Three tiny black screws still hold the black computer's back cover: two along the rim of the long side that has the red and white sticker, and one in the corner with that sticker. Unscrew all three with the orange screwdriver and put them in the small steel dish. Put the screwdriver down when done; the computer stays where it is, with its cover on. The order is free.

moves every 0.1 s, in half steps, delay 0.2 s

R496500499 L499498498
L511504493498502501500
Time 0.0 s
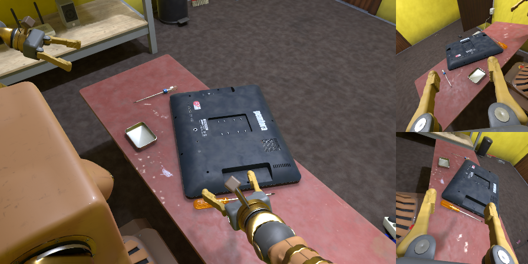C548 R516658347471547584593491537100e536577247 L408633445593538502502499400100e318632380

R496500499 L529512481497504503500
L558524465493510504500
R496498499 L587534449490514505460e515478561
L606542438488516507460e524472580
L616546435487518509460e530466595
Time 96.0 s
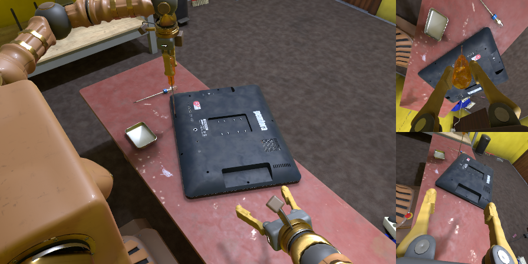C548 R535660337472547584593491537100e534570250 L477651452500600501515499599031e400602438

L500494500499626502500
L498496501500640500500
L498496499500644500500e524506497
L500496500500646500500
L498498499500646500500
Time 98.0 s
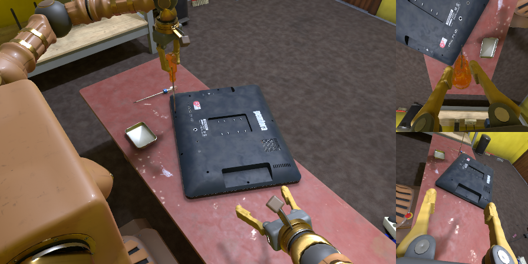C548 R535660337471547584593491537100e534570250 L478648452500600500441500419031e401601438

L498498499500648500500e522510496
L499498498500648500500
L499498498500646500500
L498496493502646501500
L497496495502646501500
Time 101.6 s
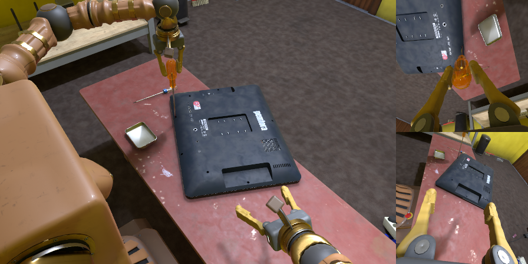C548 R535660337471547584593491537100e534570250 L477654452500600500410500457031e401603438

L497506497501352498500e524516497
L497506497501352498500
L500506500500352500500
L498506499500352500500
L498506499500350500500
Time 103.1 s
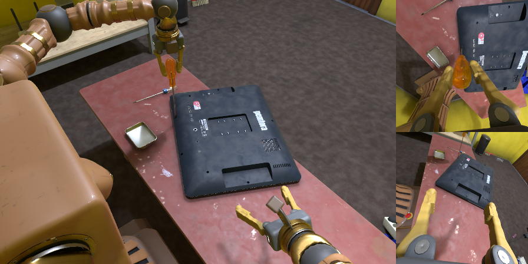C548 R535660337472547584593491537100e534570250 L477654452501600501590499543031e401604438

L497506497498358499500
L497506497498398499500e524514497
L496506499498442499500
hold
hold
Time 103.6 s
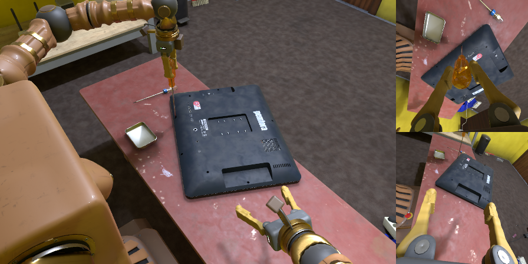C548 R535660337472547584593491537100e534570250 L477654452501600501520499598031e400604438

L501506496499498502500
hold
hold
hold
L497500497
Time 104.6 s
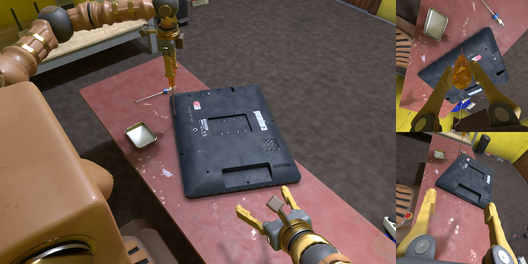C548 R535660337472547584593491537100e534570250 L478653452500600500515500599031e401605438

L497474497
L497484497
hold
hold
L499498498
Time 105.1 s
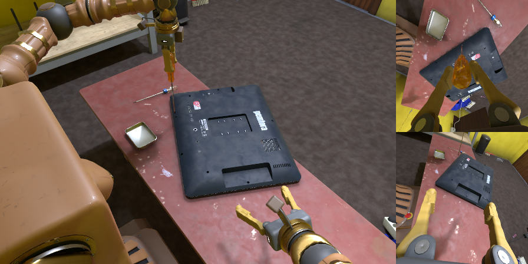C548 R535660337472547584593491537100e534570250 L477649452500600500515500599031e401602438

hold
L499498498500526500500
L499498498500570500500
L499498498500610500500
L494498498501634498500
Re510508524 L494498498501644498500e522508496
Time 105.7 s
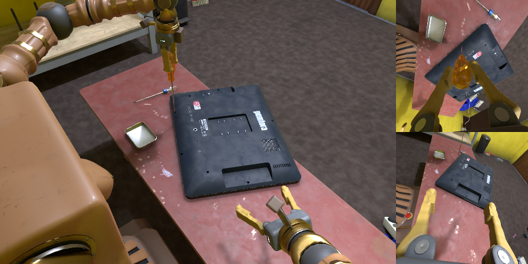C548 R535660337472547584593491537100e534570250 L478649452500600500535500594031e401602438

L498498499500646500500
L498498499500646500500
L498498499500646500500
L496498499501646498500
L496496499501648498500e521508498
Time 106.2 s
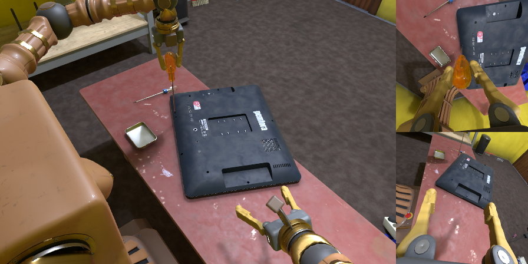C548 R535660337471547584593491537100e534570250 L478649452500600500598500520031e401602438

L499498496502648501500
L497498495502648501500
L498498493502646501500
L499498498500646500500
L499498498500646500500e524506497
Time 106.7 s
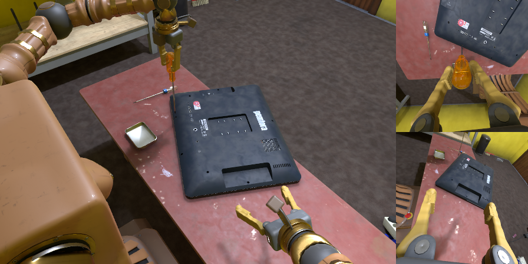C548 R535660337472547584593491537100e534570250 L477649452500600500566500425031e401602438

L498498499500646500500
L498498499500648500500
L496498499500648500500
L498498499500648500500e524506497
L498496499500646500500
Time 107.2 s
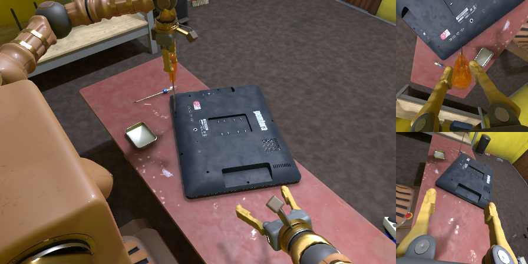C548 R535660337472547584593491537100e534570250 L477649452500600500469500405031e401602438

L498496499500646500500
L497498495502646501500
L499498496502648501500e522510496
L498498499500648500500
L496498499500648500500
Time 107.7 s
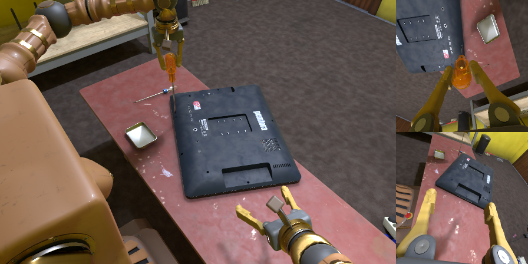C548 R535660337472547584593491537100e534570250 L477649452500600500402500479031e401601438

L496498499500646500500
L499498498500646500500
L498498499500646500500
L498498499500622500500e522508496
L496496499501578498500
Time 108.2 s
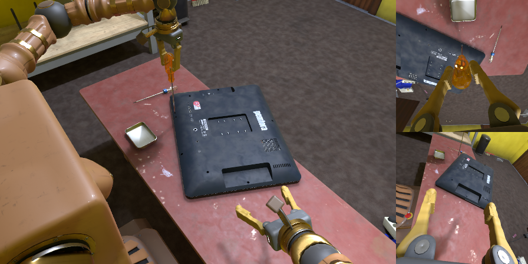C548 R535660337472547584593491537100e534570250 L477649452500600500433500574031e401601438

hold
hold
hold
hold
L498510499
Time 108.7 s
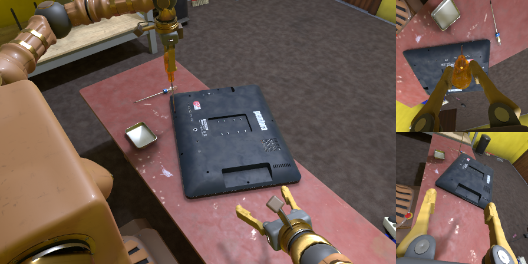C548 R535660337472547584593491537100e534570250 L477648452501600500472500596031e401601438

L498520499500502500500
L498526499
L498524499
L498516499
L498510499
L499508498
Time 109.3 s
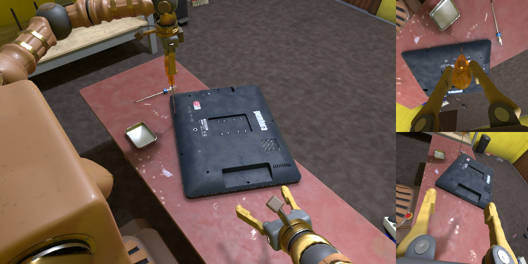C548 R535660337472547584593491537100e534570250 L477652453500600500472500596031e401603438

L499510498
L497508495
L497504495500492500500
L498504493500454500500
L498504493500408500500
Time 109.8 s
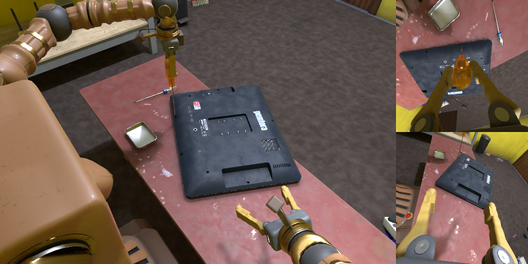C548 R535660337472547584593491537100e534570250 L477654453501600500472500596031e401604438

L498504493500374500500e522510496
L497504497498358499500
L499504498498354499500
L499504498498352499500
L499504498498352499500e523512494
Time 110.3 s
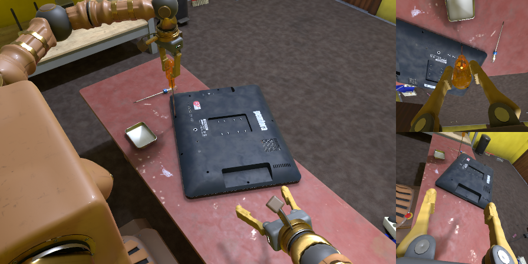C548 R535660337472547584593491537100e534570250 L477654452500600501423499564031e401604438

L497504497499352498500
L496504499499352498500
L496504499499352498500
L497504495501352498500e524514497
L497504495501352498500
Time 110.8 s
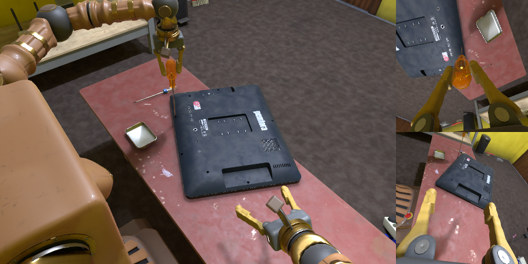C548 R535660337471547584593491537100e534570250 L477654452500600500406500466031e401604438

L501504498500352500500
L501504498500352500500
L500504500500352500500
L494504498501352498500e520512498
L494504498501350498500
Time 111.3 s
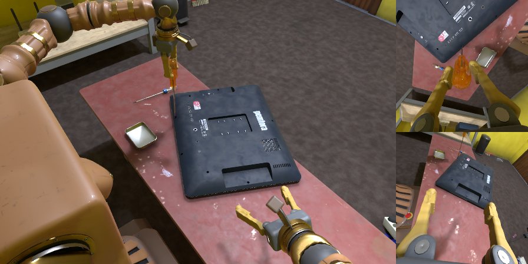C548 R535660337472547584593491537100e534570250 L478654452500600500482500402031e401604438

L498504499500350500500
L497504497500352500500
L497504497500352500500e524512497
L497504497500352500500
L496504501498352499500
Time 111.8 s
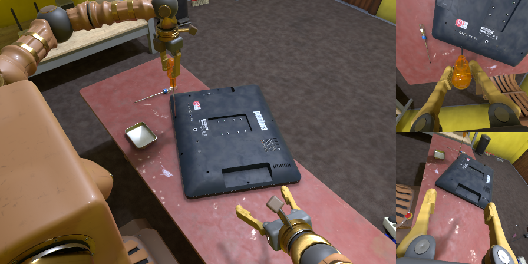C548 R535660337472547584593491537100e534570250 L478654452500600500576500435031e401605438

L498504501498352501500
L494504498498352499500e524510497
L497504495500352500500
L495504494500352500500
L498504499498352501500e525514495
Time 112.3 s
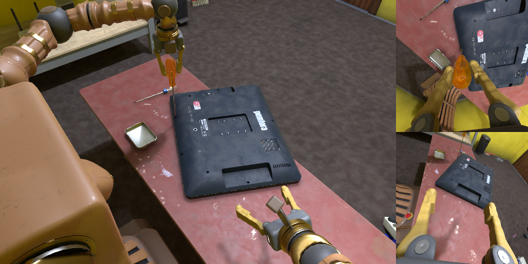C548 R535660337471547584593491537100e534570250 L477654452501600500594499533031e401605438

L500504500498358501500
L500504500498398501500
L497504495500442500500
hold
hold
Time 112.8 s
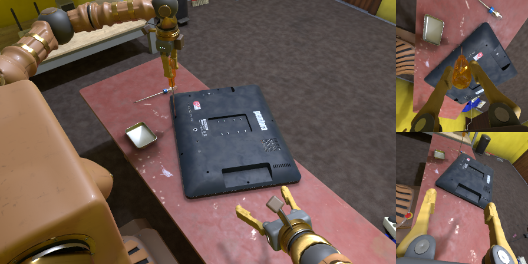C548 R535660337472547584593491537100e534570250 L478654452500600500525500597031e401606438

hold
hold
L497498497
L497492497
L497484497
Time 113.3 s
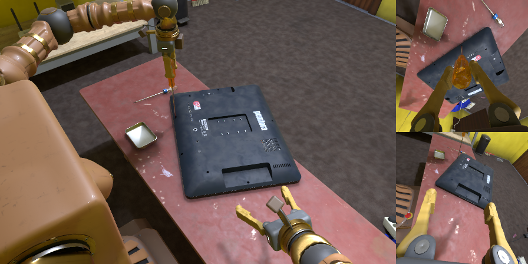C548 R535660337472547584593491537100e534570250 L477654452501600501515499599031e401606438

L499474498
L499466498
L499466498
L497474497
hold
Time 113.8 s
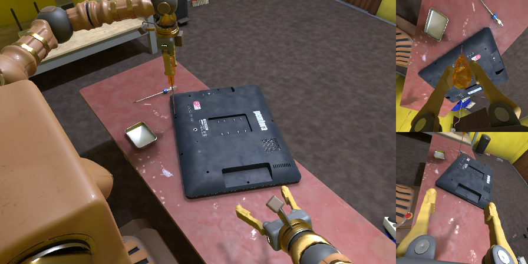C548 R535660337472547584593491537100e534570250 L477651452501600500515500599031e401605438

hold
hold
hold
L491492495500516500500
L482488490500532500500
L466490481500544500500
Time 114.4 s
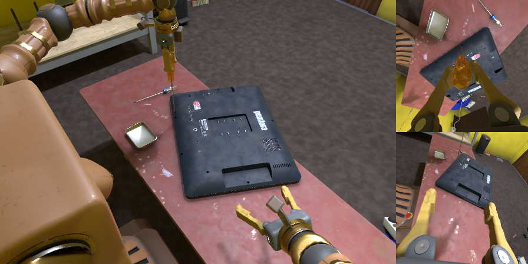C548 R535660337472547584593491537100e534570250 L477648452500600500515500599031e401603438

L447496469500548500500
L428502455500550500500
L418506448499550502500e437516500
L409508443499550502500
L405508446498550501500
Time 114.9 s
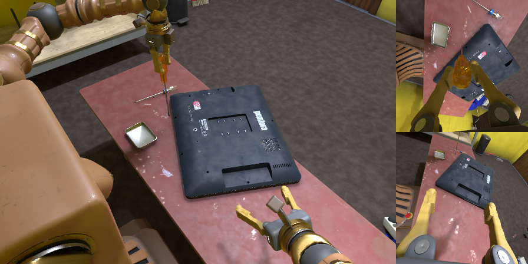C548 R535660337471547584593491537100e534570250 L470647448501600501541499591031e393603439

L416510452498550501500
L432516461498550501500
L457524470499550502500
L476528482499550502500
L488526492500550500500
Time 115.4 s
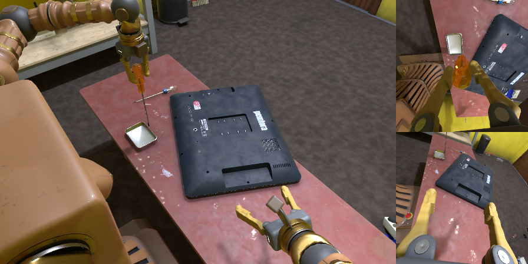C548 R535660337471547584593491537100e534570250 L453650438501600500571499571031e376604438

L495522496500548500500
L499512498500534500500
hold
hold
hold
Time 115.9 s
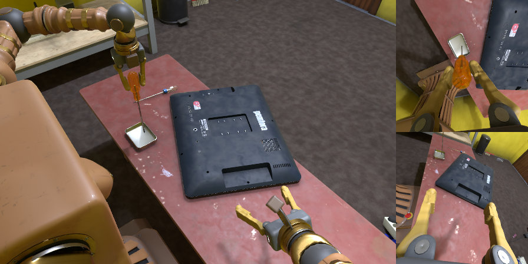C548 R535660337472547584593491537100e534570250 L450655436500600500590500543031e373605437

L498498499
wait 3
L498498499
hold
hold
L501502502
L500504506501500498500
L504506507
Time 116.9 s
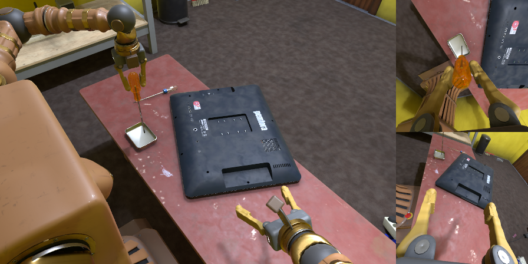C548 R535660337472547584593491537100e534570250 L450655436500600500591500541031e373605437

L506502508
L507500506
hold
hold
hold
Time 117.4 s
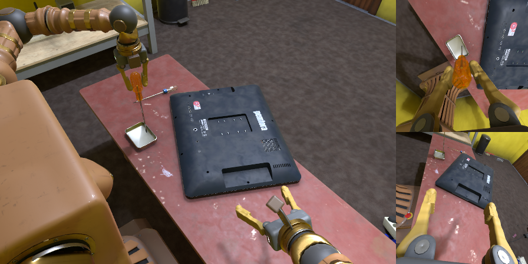C548 R535660337472547584593491537100e534570250 L451656438500600500591500541031e373605437

L501498498
L504498501
L506498502
L507496504
L509496505
L510496507
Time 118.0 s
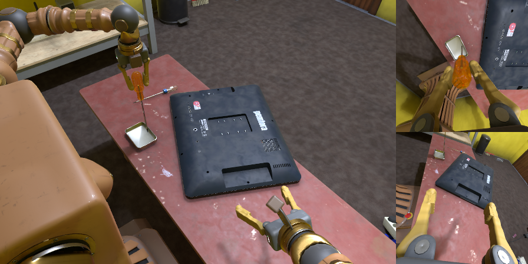C548 R535660337472547584593491537100e534570250 L452656438500600500591500541031e374605437

L510498507
L510496507
L510492507e536510505
L512484508500504500500
L508468507500516500500
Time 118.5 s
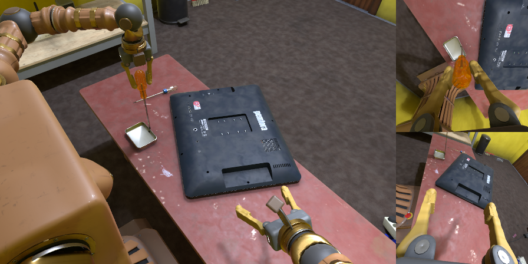C548 R535660337472547584593491537100e534570250 L455656440500600500591500541031e377605438

L510452509500532500500
L525442526500542500500
L545444545500548500500
L561460567501550498500
L575478577502550499500
